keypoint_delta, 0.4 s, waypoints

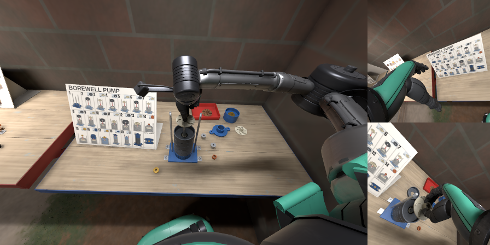R 17 308 328, 12 99 0, 1 0 100, 13, tips 15 32 124, 23 60 125, 6 60 125, -10 42 56, -22 41 51. L -361 97 185, 0 100 0, 34 0 -94, 96, tips 15 12 123, 21 -106 124, 4 -106 125, -13 -107 122, -28 -104 102. Base. Head -20 40. Camera 1308, 3 72 69, 100 -4 0

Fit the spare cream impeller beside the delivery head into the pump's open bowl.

R504519492498500527491498502t502518493i498491496m499491496r500500500l500500500 L500500500 B500500500
